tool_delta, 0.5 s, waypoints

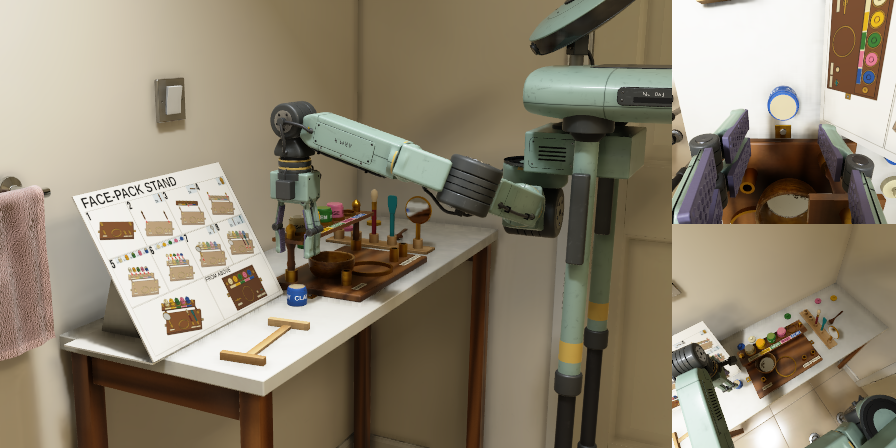R -78 405 1613, 0 100 1, -88 0 47, 58. Base. Camera 1324, 0 22 98, 100 0 0

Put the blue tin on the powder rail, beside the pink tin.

R500499590500501500500 B500500500
